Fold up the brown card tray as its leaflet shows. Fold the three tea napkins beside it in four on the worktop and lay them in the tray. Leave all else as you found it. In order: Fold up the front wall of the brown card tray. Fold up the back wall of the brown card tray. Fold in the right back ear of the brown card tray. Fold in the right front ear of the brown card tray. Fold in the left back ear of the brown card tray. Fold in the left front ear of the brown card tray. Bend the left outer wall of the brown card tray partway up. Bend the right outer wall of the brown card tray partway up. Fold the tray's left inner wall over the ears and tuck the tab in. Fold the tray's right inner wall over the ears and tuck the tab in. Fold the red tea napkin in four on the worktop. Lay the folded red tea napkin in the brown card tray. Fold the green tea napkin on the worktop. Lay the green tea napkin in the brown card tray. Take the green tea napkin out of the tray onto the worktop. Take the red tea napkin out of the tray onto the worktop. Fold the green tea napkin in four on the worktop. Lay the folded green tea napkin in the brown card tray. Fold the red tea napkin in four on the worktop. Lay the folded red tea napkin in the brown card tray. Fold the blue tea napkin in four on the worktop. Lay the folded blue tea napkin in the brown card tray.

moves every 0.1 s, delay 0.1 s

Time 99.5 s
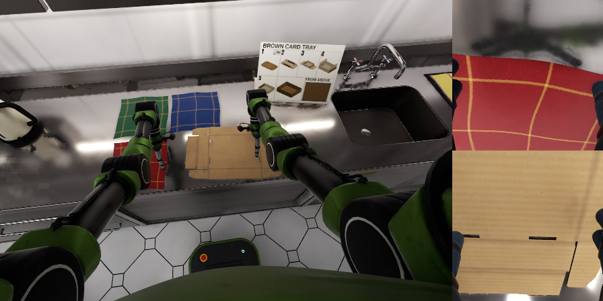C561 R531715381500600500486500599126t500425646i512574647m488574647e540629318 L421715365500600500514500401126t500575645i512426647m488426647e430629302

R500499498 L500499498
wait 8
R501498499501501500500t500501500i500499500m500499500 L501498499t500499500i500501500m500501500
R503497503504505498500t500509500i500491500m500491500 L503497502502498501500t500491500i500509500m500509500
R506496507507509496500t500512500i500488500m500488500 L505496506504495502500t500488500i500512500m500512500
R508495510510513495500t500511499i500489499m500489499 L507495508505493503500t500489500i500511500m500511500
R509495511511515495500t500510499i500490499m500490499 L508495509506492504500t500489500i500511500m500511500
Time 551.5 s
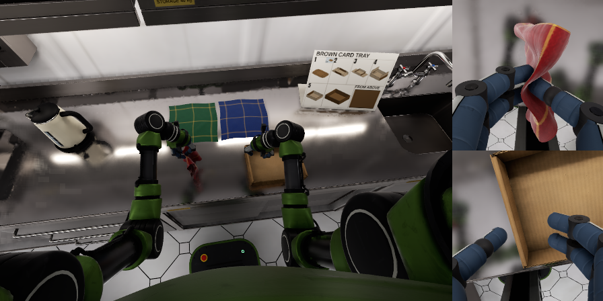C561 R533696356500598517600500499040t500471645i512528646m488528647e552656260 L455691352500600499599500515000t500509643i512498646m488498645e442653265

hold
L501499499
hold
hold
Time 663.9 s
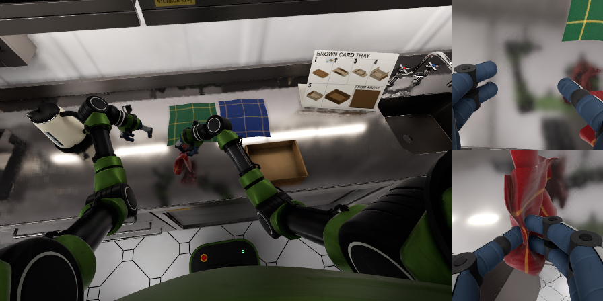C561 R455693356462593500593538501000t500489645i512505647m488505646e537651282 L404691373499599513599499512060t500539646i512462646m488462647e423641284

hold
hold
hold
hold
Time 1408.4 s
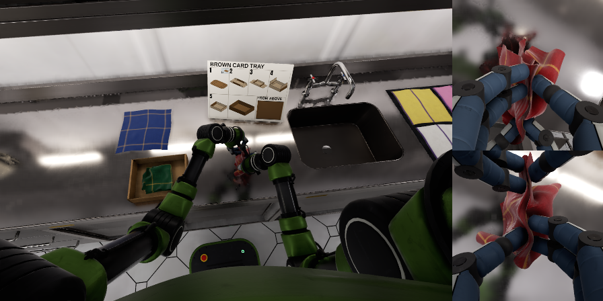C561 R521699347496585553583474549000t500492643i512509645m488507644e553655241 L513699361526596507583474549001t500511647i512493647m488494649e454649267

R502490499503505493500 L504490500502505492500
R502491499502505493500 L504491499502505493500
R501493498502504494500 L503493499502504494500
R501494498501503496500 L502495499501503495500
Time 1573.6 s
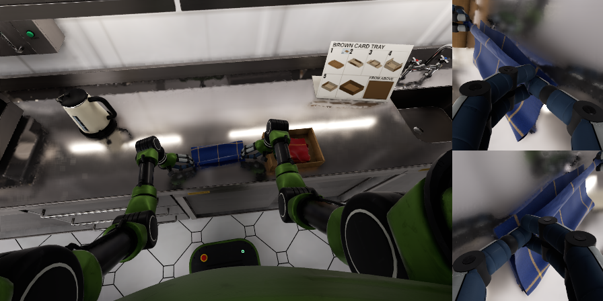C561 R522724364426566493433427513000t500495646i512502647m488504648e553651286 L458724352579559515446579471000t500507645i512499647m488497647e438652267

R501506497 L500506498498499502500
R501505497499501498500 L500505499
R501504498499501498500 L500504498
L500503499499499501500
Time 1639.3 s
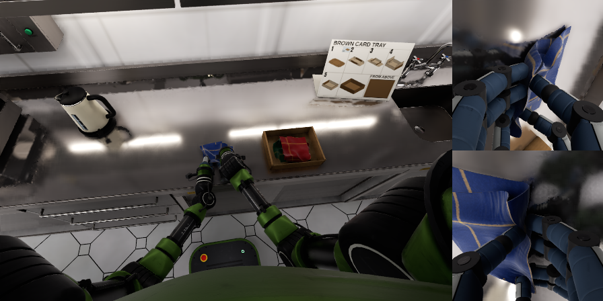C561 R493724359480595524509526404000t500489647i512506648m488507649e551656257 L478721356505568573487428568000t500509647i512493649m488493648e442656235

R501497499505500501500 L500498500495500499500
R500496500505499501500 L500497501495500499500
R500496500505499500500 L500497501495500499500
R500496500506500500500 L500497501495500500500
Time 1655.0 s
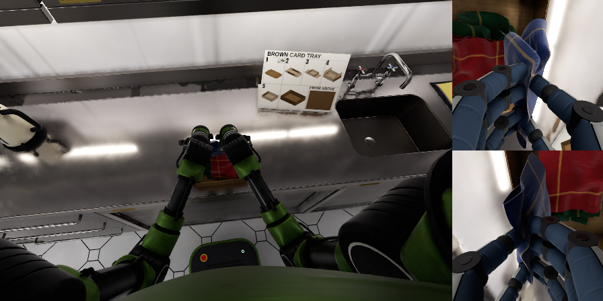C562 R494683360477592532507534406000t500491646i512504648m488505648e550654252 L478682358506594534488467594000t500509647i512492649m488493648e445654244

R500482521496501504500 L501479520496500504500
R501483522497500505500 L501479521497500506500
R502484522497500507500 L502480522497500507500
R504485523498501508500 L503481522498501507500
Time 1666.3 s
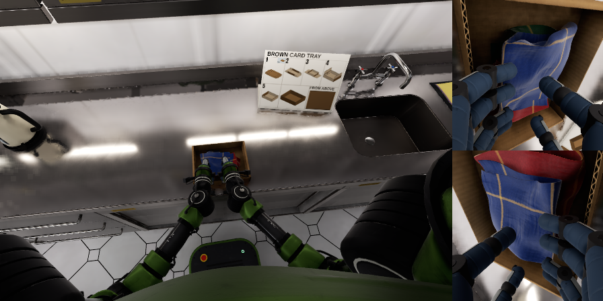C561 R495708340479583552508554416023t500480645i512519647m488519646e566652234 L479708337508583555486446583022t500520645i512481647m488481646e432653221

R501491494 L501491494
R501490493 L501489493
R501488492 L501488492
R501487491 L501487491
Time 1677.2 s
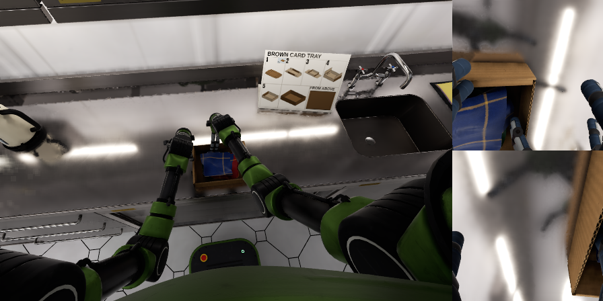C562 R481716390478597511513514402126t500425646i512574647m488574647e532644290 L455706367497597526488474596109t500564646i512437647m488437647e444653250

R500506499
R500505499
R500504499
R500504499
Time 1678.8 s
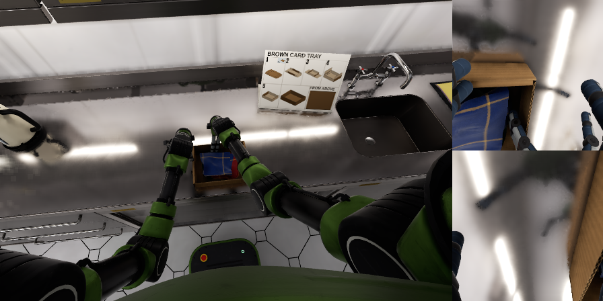C562 R482720390478597511513514402126t500425646i512574646m488574647e531643291 L455706367497597526488474596109t500564646i512437647m488437646e444653250

R500501499
hold
Ri500499501
hold
hold
hold
R501501499 L500500499
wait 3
R503501499i500498501 Lm500500501
R504501499
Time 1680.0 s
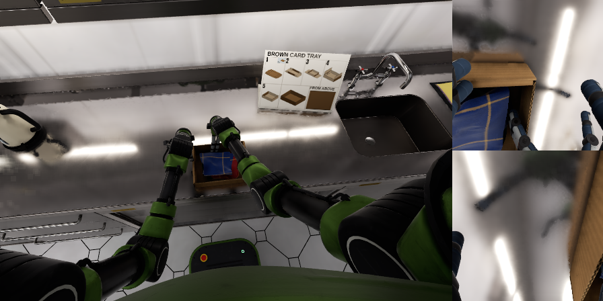C562 R482721390478597511513514402126t500425646i512574647m488574647e531643292 L455706367497597526488474596110t500564646i512437647m488437646e444653250

R505501500
R506501500
R507501500
R508501500
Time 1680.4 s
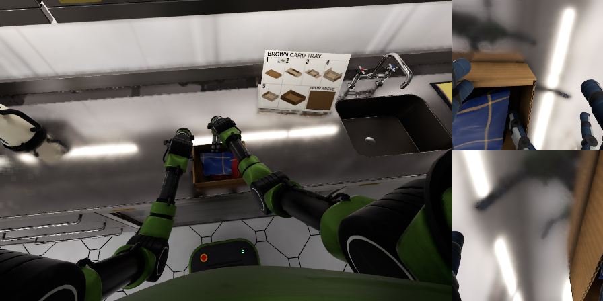C562 R483721390478597511512514402126t500425646i512575646m488574647e532643292 L455706367498597526487474596109t500564646i512437647m488437647e444653251

R508501500 L501501499m500500499
R508500500i500497501
R508500500
R508500500
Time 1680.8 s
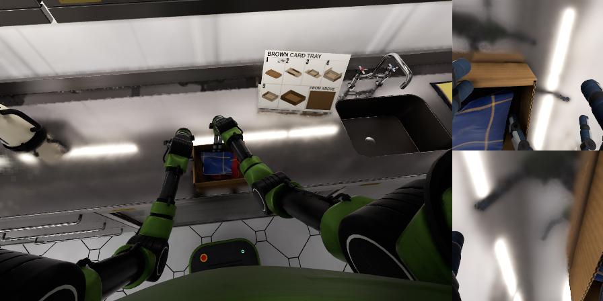C562 R485721390478597511512513402126t500425646i512574647m488574647e533643291 L455706367497597526488474596109t500564646i512437647m488437646e444653251

R507501500
R508501500
R508501500
R508501500
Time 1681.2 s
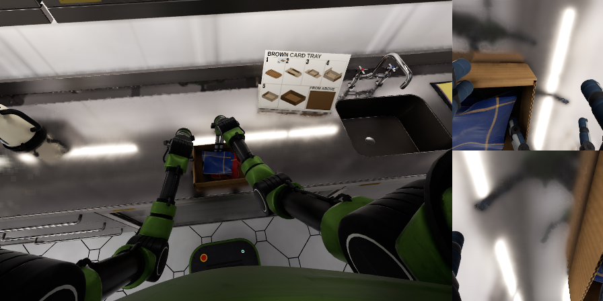C562 R487721390478597511512514402126t500425646i512574647m488574647e533643291 L455706367497597526488474596109t500564646i512437647m488437646e444653251

R508501500
R507501500
R507501500
R506500500
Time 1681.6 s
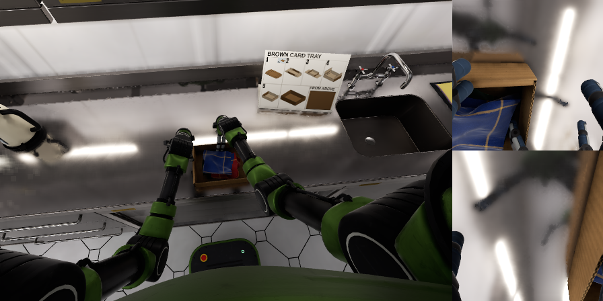C562 R489721391478597510512513402126t500425646i512574647m488574647e534644291 L455706367497597526488474596109t500564646i512437647m488437646e444653251

R505500500
Lm500499501
hold
hold
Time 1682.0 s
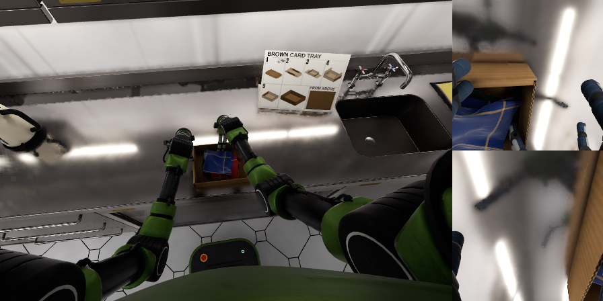C562 R490721391478597511512514402126t500425646i512574647m488574647e535644290 L455706367497597526488474596109t500564646i512437647m488437647e444653251

Lm500499500
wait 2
Lt500509500i500491500m500489499
Lt500511499i500490500m500485498
R501500500 L500501499i500491500m500485498
Lt500504500m500487497
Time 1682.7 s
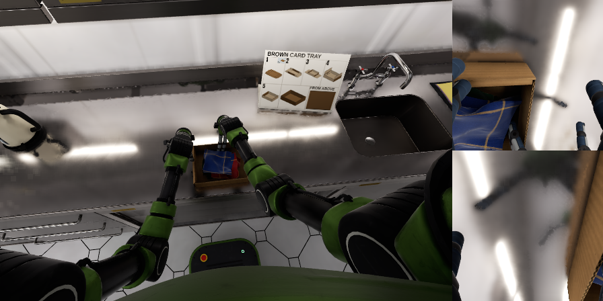C562 R490721391478597511512514402126t500425646i512574647m488574647e535644290 L455705367498597526488474596123t500571646i512430647m488432648e444653251

Lm500491497
Ri500497501
hold
R501498500 Lm500499499
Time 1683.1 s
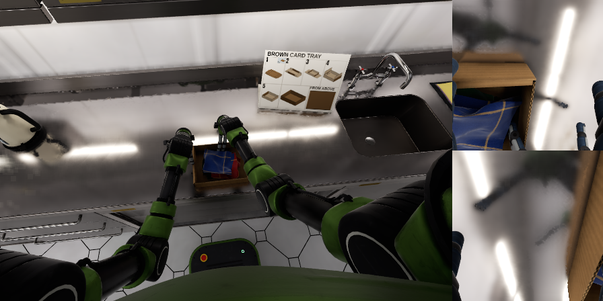C562 R490721391478597511512514402126t500425646i512574646m488574647e535644290 L455706367498597526488474596126t500576646i512426647m488421645e444653251

R501497500 Lm500501500
R501496500
R500494500 Lm500503501
R500493500
R500491500i500499501 Lm500504502
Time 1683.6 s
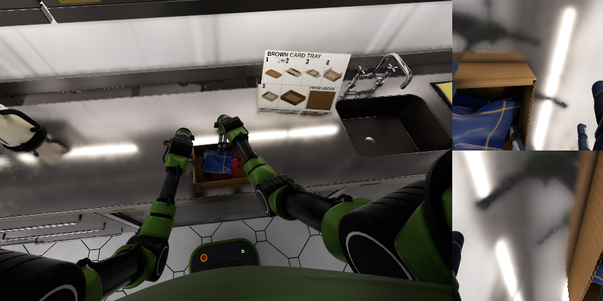C562 R490720391478597511513514402126t500425646i512573647m488574647e535644290 L455706367497597525488475596126t500575646i512426647m488421645e444653251

R500490500 Lm500505502
R500487499i500500501 L500499499m500506503
R500484500i500500499 L500497499m500507503
R500480499i500500499 L500494500m500508503
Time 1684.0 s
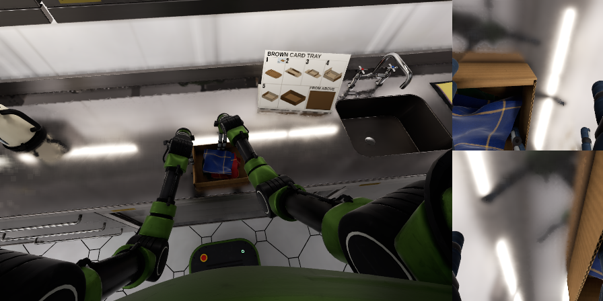C562 R490717391478597511513514402126t500425646i512573648m488574647e535645289 L455706367498597525488475596126t500575646i512426647m488422645e444653251

R500477499i500501499 L500491500m500507502
R500475498 L501488499m500501500
R500474498 L501486498m500498499
R501475497501500499500i500501500 L502485498m500497499
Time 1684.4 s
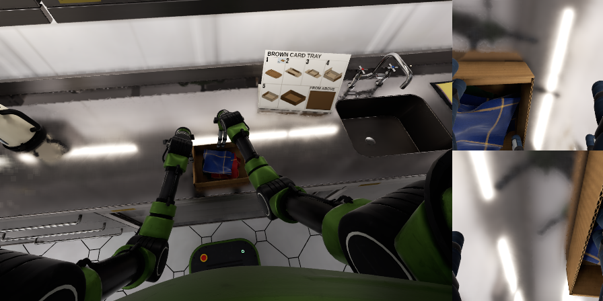C562 R490711391478597511513514402126t500425646i512573647m488574647e536645288 L455704367497597526488474596126t500575646i512426647m488429648e444653250

R502476495502500497500 L503485497
R504478492503501496500 L505486495500500499500
R506478489503501496500 L508487493
R508480485503501496500 L511487491
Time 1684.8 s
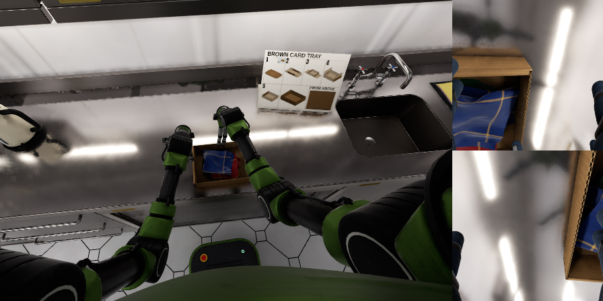C562 R490703390480597513513516402126t500425646i512574647m488574647e536646285 L455699367497596526488474596126t500575646i512426647m488427647e444653250

R509481483503501496500 L513487490
R510482481503501496500 L515487490500500499500
R511483481503501496500 L515488489
R511485481502500496500 L515489489
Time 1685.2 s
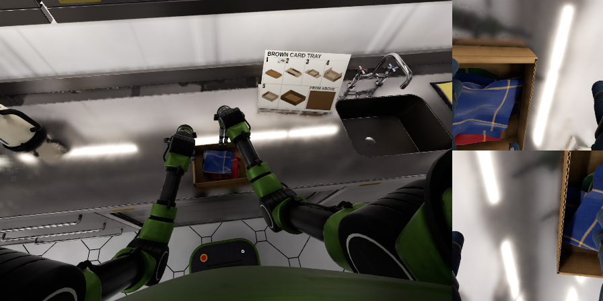C562 R493697386484597516512518402126t500425646i512574647m488574647e538649280 L459696364498597526487474596126t500575646i512426647m488427647e444653248

R510486481502500496500 L514489489501501499500
R510487481502500497500 L514490489
R509487482502501497500 L514490489
R508490485 L512492491
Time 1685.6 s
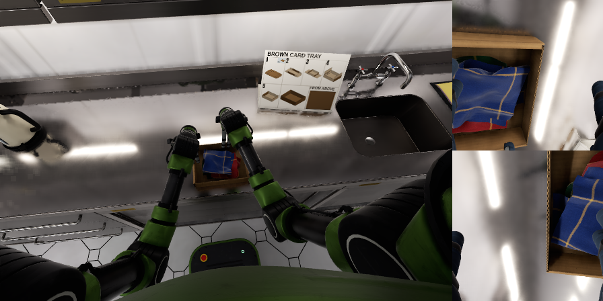C562 R496693380488598519513520403126t500425646i512574647m488574647e540651274 L463692361499596527488473596126t500575646i512426647m488427647e444654246

R505493490
R503497495
hold
hold
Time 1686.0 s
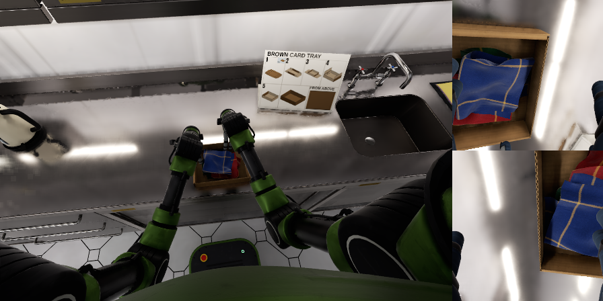C562 R498690377490597520513521403126t500425646i512574647m488574647e541652271 L466690359500596527488473596126t500575646i512426647m488427647e444654245

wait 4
L501499498
hold
hold
hold
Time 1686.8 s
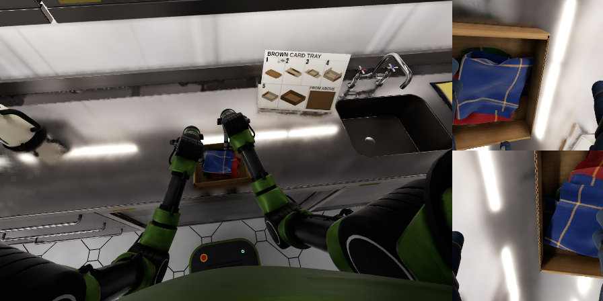C562 R498691377490598520513521403126t500425646i512574647m488574647e541652271 L466690359500596527488473596126t500575646i512426647m488427647e444654245

R499500503500500499500 L498500502
R497502508500500497500 L495502504
R496503512500500496500 L492503507
R495505514500501495500 L491505508
R495506515500501495500 L490505510
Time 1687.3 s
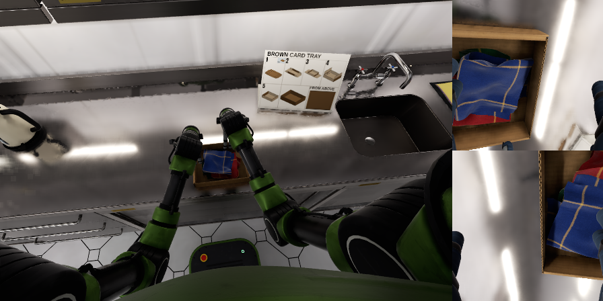C562 R498691379492598520513521403126t500425646i512574647m488574647e540651273 L465691360500596527488473596126t500575646i512426647m488427647e444654246

R495507515500501494500 L489505510500499501500
R495508515500501493500 L489506510
R495509515501501493500 L489506509
R494511515501502493500 L489507510499500501500
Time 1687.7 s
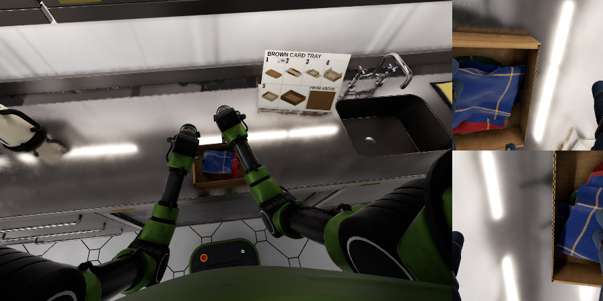C562 R497693383498598519513520403126t500425646i512574647m488574647e537649278 L463693363499596527488473596126t500575646i512426647m488427647e445653248

R495513514501502492500 L489507510
R495514513500502492500 L489507510
R496516511500502491500 L489508509500500501500
R497517508500501492500 L491508507
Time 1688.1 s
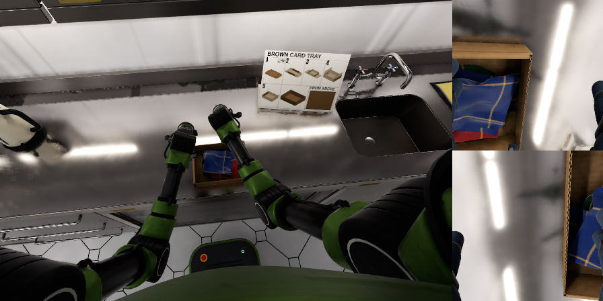C562 R495698389507598520513519403126t500425646i512574647m488574647e533647283 L459695367498597526488474596126t500575646i512426647m488427647e445653251

R498519505500501494500 L493508506500500501500
R499521503 L495508503
R500523501 L496508501
R500522500 L498508500
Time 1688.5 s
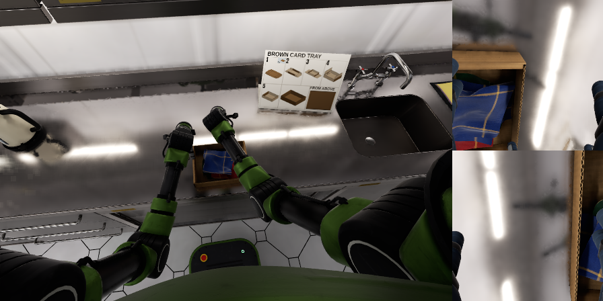C562 R495703391515597519513517402126t500425646i512574647m488574647e530644287 L456698369498597525488474596126t500575646i512426647m488427647e445653252

R500521499 L498508500
R500518499 L499507499
R501516499 L499506499
R501513499 L500506499
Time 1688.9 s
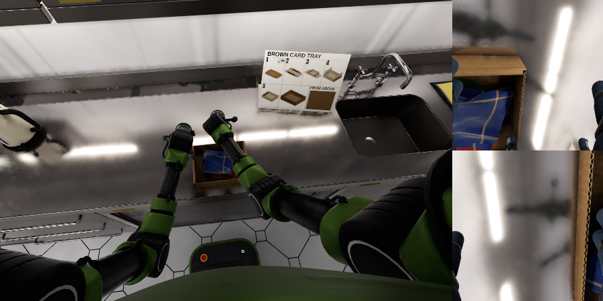C562 R494710391515597519513517402126t500425646i512574647m488574647e529643289 L455701369497597525488474596126t500575646i512426647m488427647e445653253

R501511499 L500506499
R500510499 L500505498
R500508499 L500504498
R500507499 L500504499
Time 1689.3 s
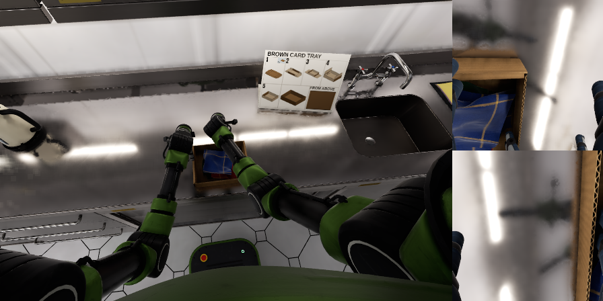C562 R495715391515597519513517402126t500425646i512574647m488574647e529643289 L455703369497597525488474596126t500575646i512426647m488427647e445653253

R500506499 L500504499
hold
hold
hold
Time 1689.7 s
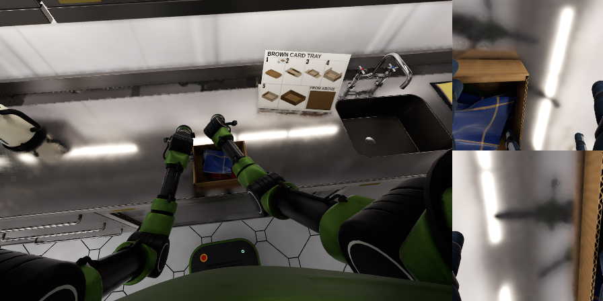C562 R494717391515597519513517402126t500425646i512574647m488574647e529643290 L455704369497597525488474596126t500575646i512426647m488427647e445653253

hold
hold
hold
R501499499
R502499499
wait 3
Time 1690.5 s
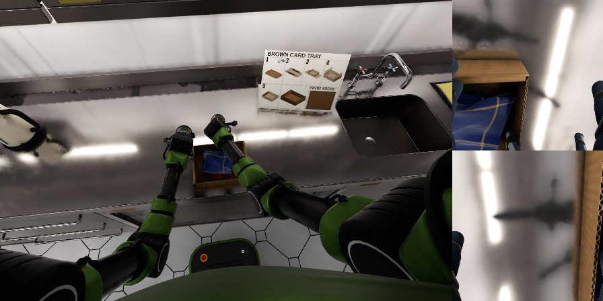C562 R495717391515597519513517402126t500425646i512574647m488574647e529643290 L455704369497597525488474596126t500575646i512426647m488427647e444653252

hold
R500500499
R500502499 L501500499
R500504499 L501501499
R500504499
R501504499 L500501499
